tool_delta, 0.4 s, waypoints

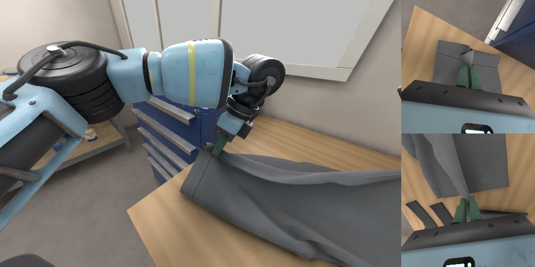R 415 198 162, -7 99 -10, 51 12 85, 9. L 48 252 286, -33 95 0, 49 17 86, 4. Base. Head 17 34. Camera 1145, 0 56 83, 100 0 0

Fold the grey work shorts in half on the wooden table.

R500535537503499500497 L496515511496504499497 B500500500
